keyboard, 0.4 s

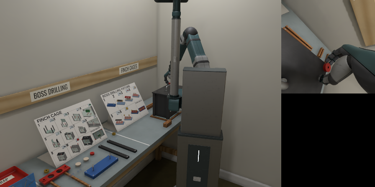R 257 567 2013, 29 95 13, -64 9 76, 45, tips 15 17 124, 21 76 126, 4 76 126. Base. Camera 798, -1 31 95, 100 2 0

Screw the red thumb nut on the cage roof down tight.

> a1 r2 w3 i1 x2 thumb 0 1 0
